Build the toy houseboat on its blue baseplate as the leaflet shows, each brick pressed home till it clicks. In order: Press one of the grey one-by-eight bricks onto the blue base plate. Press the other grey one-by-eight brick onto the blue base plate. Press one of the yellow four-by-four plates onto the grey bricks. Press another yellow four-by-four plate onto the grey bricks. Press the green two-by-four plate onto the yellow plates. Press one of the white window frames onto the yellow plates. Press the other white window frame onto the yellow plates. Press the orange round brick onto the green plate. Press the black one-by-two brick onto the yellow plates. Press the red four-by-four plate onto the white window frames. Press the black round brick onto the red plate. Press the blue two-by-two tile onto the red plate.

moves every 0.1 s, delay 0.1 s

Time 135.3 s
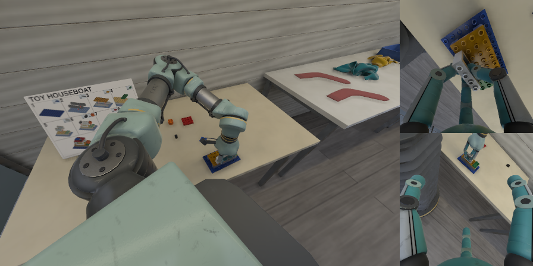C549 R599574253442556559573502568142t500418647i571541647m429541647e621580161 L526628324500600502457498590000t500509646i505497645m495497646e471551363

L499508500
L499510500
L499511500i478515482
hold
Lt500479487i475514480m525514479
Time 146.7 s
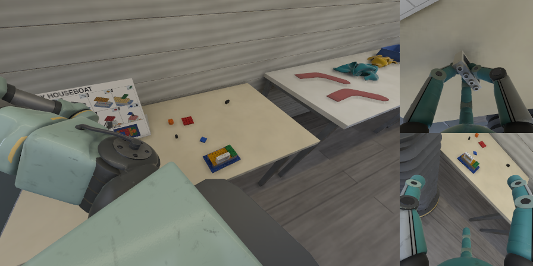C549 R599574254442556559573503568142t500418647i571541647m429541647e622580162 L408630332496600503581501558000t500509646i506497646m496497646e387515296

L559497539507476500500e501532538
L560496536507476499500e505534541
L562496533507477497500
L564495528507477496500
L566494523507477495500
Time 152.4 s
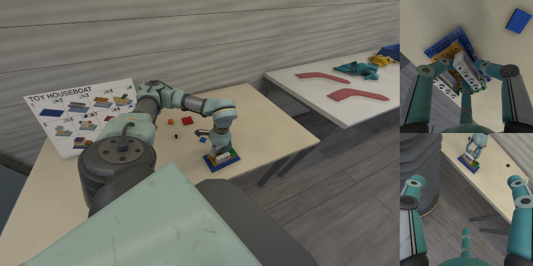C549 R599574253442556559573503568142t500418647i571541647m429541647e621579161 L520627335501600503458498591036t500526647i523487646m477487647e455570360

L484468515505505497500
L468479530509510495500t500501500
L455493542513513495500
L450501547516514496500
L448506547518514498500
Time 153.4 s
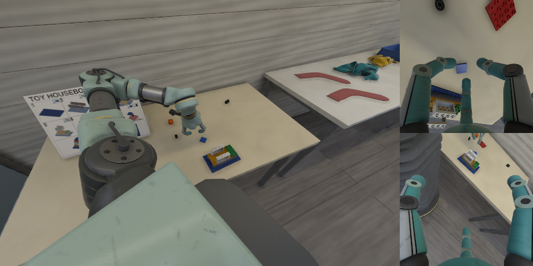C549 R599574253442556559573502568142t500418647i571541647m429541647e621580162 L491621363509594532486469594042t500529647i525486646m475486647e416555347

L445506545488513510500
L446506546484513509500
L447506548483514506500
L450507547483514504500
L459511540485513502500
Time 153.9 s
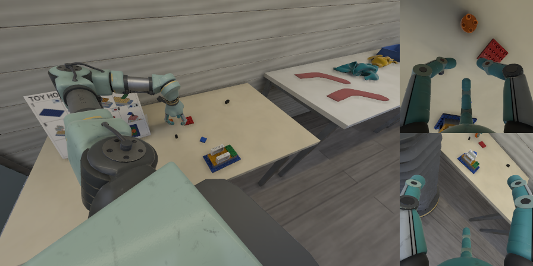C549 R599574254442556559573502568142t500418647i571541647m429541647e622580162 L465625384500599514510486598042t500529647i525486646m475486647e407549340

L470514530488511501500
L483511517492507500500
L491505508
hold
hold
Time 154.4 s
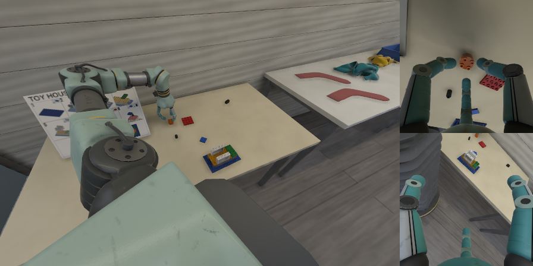C549 R599574253442556559573503568142t500418647i571541647m429541647e622580161 L455630394500600500522500598042t500529647i525486646m475486647e410551343

hold
hold
hold
L501507499
L502515498
L502521498
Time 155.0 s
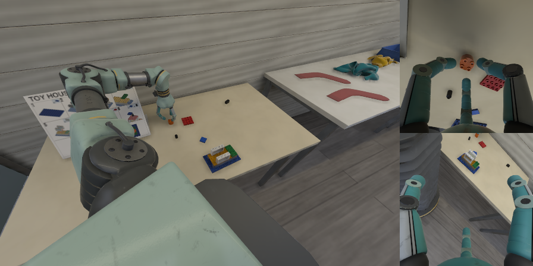C549 R599574253442556559573502568142t500418647i571541647m429541647e622580161 L455631394500600500522500598042t500529647i525486646m475486647e411552343

L501520499
L500513499
hold
hold
Lt500496500i497502500m504502500
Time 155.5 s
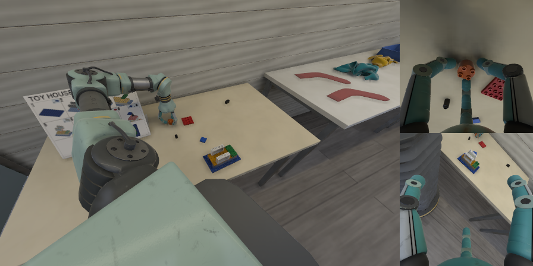C549 R599574253442556559573503568142t500418647i571541647m429541647e622579161 L456638394500600500522500598042t500529647i525486646m475486647e412553344

Lt500488500i490506500m511506500
Lt500488500
Lt500498499i497501499m503502499
Lt500491495i488507493m513508492
L500499499t500483490i478513486m523514485
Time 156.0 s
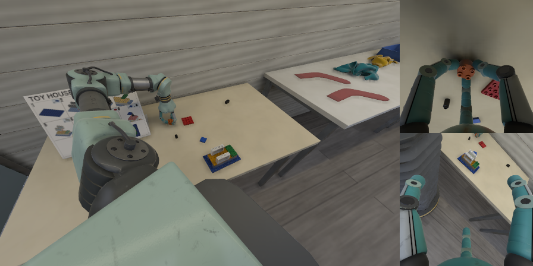C549 R599574253442556559573502568142t500418647i571541647m429541647e622580161 L456637394500600500522500598029t500522647i520489647m481489647e412553344

Lt500478489i473515483m527515482
Li474514484
hold
L500496499
L500492499
L500486499
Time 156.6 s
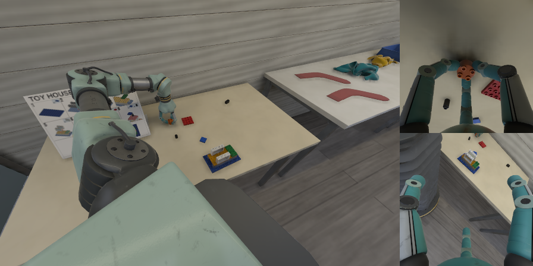C549 R599574253442556559573503568142t500418647i571541647m429541647e622579161 L456637394500600500522500598025t500520646i518489646m482490646e412553344

L500483499
L500485499
hold
hold
hold
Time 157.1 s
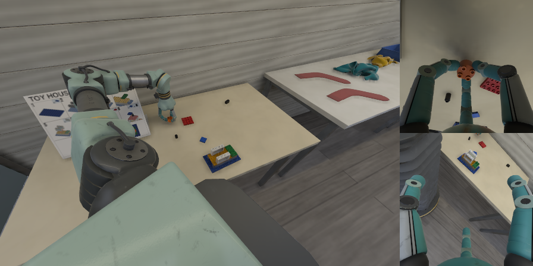C549 R599574253442556559573502568142t500418647i571541647m429541647e622580161 L456633394500600500522500598025t500520646i518489646m482490646e411552343

hold
L512492492504500500500
L527487484509499500500
L543484475514499500500
L553486468516499499500
L559489464517499497500
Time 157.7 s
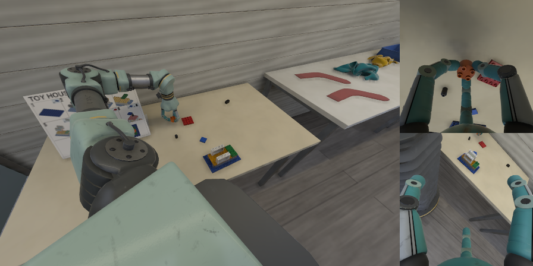C549 R599574253442556559573503568142t500418647i571541647m429541647e622579161 L463630390500600508521492597025t500520646i518489646m482490646e410551343

L561490463517499495500i475515484
L560489462516499493500
L558487461513499492500e525515517
L556484460507499492500e531514519
L556481461503499492500e538514521
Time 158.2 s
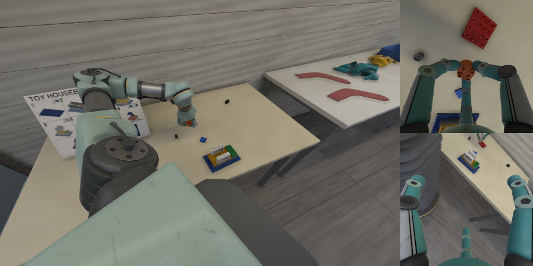C549 R599574254442556559573503568142t500418647i571541647m429541647e621579161 L490625374507594532518467593025t500520646i519490646m483490646e419557348

L555481461499500493500e545514522
L556482460496500495500e551512524
L556485461491500497500e559512523
L557487462486500500500
L558491463483499504500
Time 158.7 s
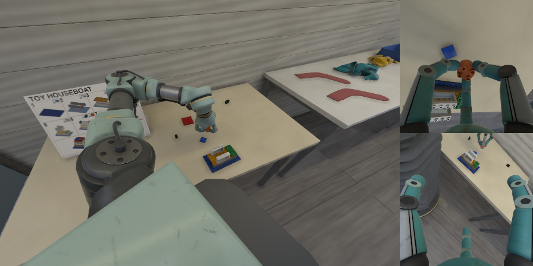C549 R599574253442556559573502568142t500418647i571541647m429541647e621579161 L512618360514594530515468594025t500520646i519490646m483490646e435561356

L558495462482499507500
L555504460482499509500
L546513459483499511500
L526523468488499509500
L506528480
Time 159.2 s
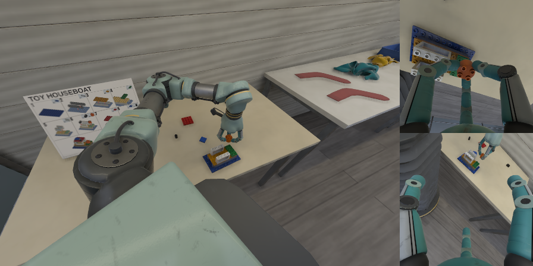C549 R599573253442556559573503568142t500418647i571541647m429541647e621579161 L537619341502600503515496599025t500520646i519490646m483490646e470567361

L495522491
hold
hold
L499500500
hold
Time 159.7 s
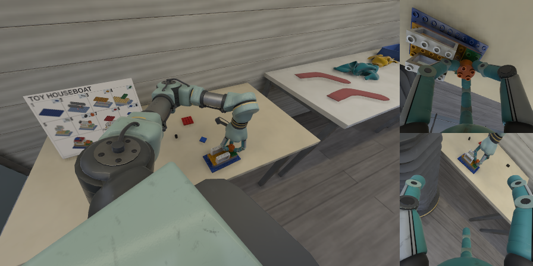C549 R599573253442556559573502568142t500418647i571541647m429541647e621579161 L537626337500600500515500599025t500520646i519490646m483490646e471571360

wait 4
L499499500
hold
hold
L500499500
L501500500500499500500
hold
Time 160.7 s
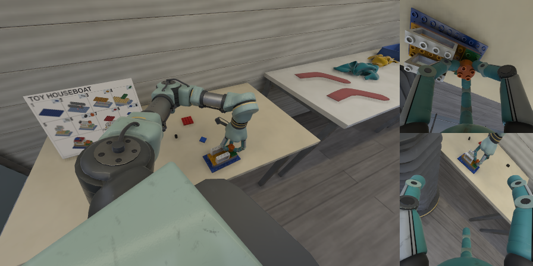C549 R599573253442556559573502568142t500418647i571541647m429541647e621579161 L537626338500600500515500599025t500520646i519490646m483490646e470571360

L500501499
L499501499
L499501499
L499501500
L500502500
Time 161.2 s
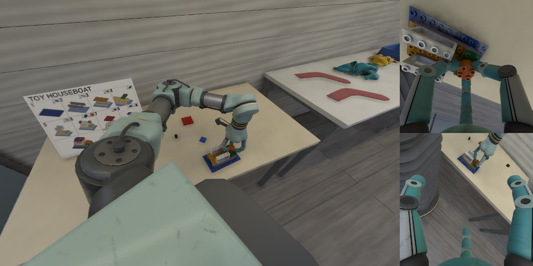C549 R599573253442556559573502568142t500418647i571541647m429541647e621579161 L537627338499600500514500599025t500520646i519490646m483490646e471571360

L500505500i474515483m525514484
L499509500
L499512500
L499513500
L499513499i474515484m526515483
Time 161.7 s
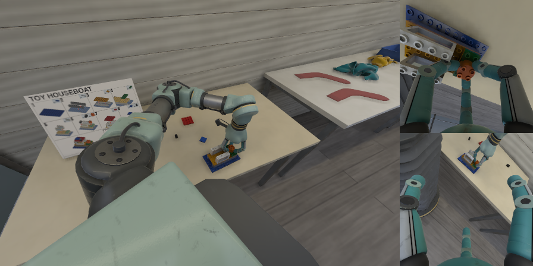C549 R599573254442556559573502568142t500418647i571541647m429541647e621579162 L537628338500600501513499599025t500520645i518489645m483489646e471572361

L499512499
hold
hold
L499505499
L499499499
L499498499
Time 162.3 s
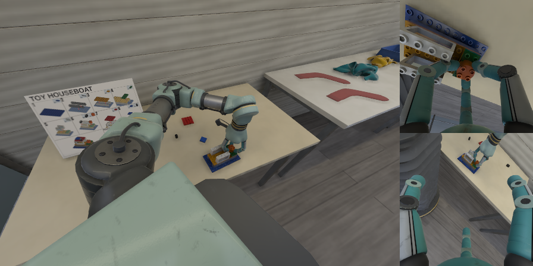C549 R599574254442556559573502568142t500418647i571541647m429541647e622580162 L537628338499600501513499599025t500520645i519489645m483489645e471572361

Lt500485493i480512489m520512489
Lt500495498i493504497m507504497
Lt500501500i500499500m500499500
Lt500502500i502499500m499499500
Lt500502500i502498500m498498500
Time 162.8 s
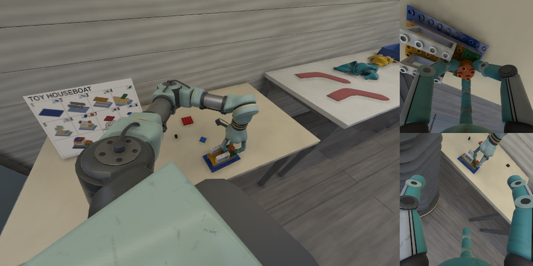C549 R599573253442556559573502568142t500418647i571541647m429541647e621579162 L537628338500600500514500599028t500522646i520488646m481489646e471572360

Lt500502500i502498500m497498500
Lt500502499i502499500
Li501500500
Lm498498501
Lm498498500
L499498500
L499495500
L499489500t500500502i499500501m499500502
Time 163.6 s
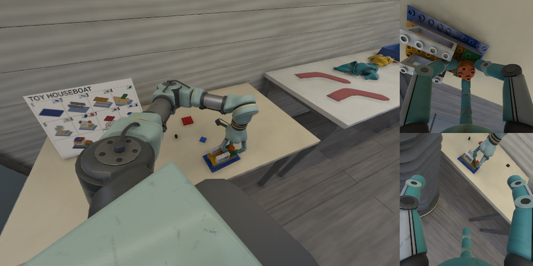C549 R599573253442556559573503568142t500418647i571541647m429541647e621579161 L537628338499600500514500599035t500525645i522487646m478486645e471572360

L499478500t500498500i494503498m505504499
L497469503501499499500t500500501i499500500m501501500
L489468516504494496500t500495498i492505497m508505497
L480472532507490493500t500501501i502499501m498499501
L472481546509487491500
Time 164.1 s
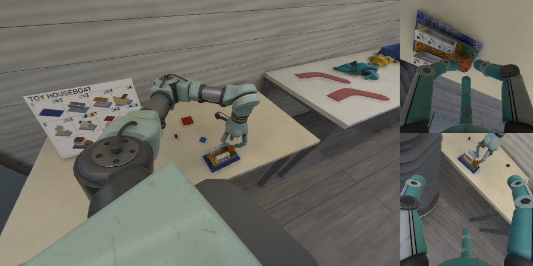C549 R599573253442556559573503569142t500418647i571541647m429541647e621579162 L534617342503600504509496600025t500522645i517490645m482489645e466566362

L469487552511486491500
L468492554512485491500
L469493554513485491500
L469494554513485492500
L470494552513486492500
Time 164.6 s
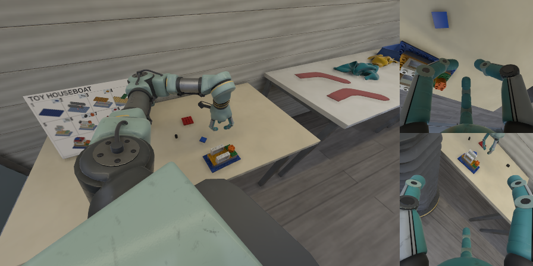C549 R599573253442556559573502568142t500418647i571541647m429541647e621579161 L524614363513597520488481598033t500525647i521488646m479487646e448563360

L474495545512488494500
L479495535509491495500
L487497521506494497500
hold
hold
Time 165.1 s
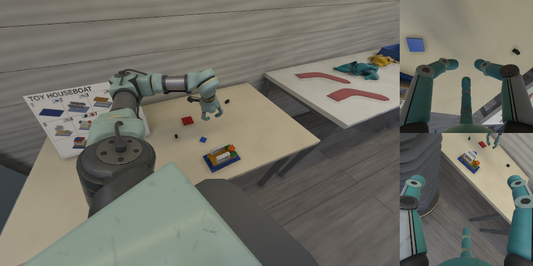C549 R599573253442556559573502568142t500418647i571541647m429541647e621579161 L515612380516592535472470591033t500525647i521488646m479487646e435561356

hold
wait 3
L500498498
L501498498
hold
L500499499
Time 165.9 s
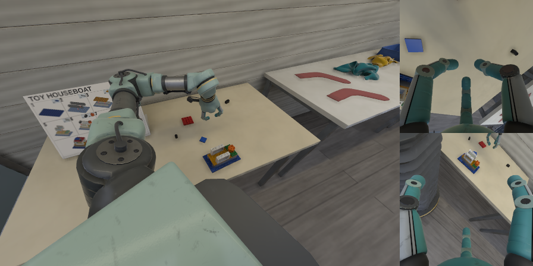C549 R599573253442556559573502568142t500418647i571541647m429541647e621579161 L515612380516592536472469591033t500525647i521488646m479487646e435561356

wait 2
B502499500
B510497500
B521493500
B531489500
B540485500
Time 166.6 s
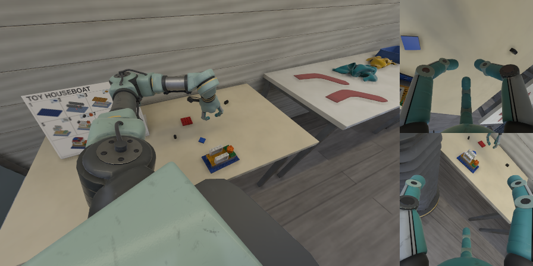C549 R600573254443557559573502568142t500418647i571541647m429541647e625580163 L516612380516592536472469591033t500525647i521488646m479487646e439561358

B548483500
B554481500
B556481500
B556480500
B554481500
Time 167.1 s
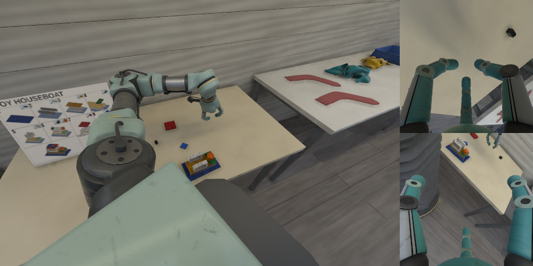C549 R599574254442556559573503568142t500418647i571541647m429541647e624579163 L515612380516592536472469591033t500525647i521488646m479487646e438561357

B550482500
B544485499
B536487499
B526491500
B514495500
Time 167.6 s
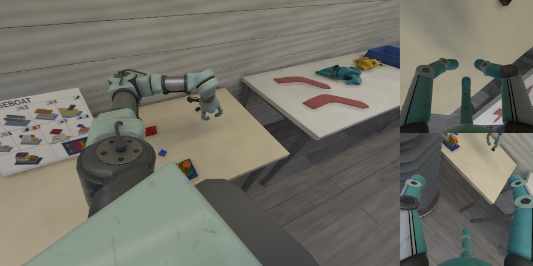C549 R598574253442556559573503569142t500418647i571541647m429541647e620579161 L514612379516592536472469591033t500525647i521488646m479487646e433561356

hold
hold
hold
hold
hold
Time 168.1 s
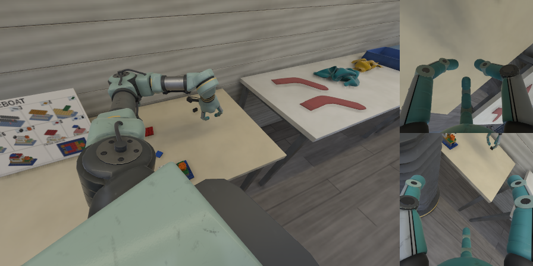C549 R599573253443556559573502568142t500418647i571541647m429541647e622579161 L515612380516592536472469591033t500525647i521488646m479487646e435561356

hold
hold
hold
hold
hold
